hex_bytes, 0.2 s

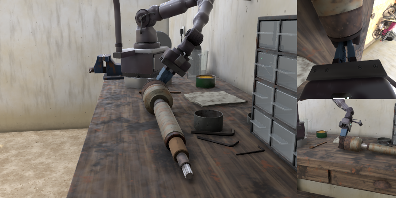R 44 192 1019, -61 79 0, -78 -60 -14, 9. Camera 1169, -1 25 97, 100 2 0

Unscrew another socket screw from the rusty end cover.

8007D97EF3FB7FF7FBFFF
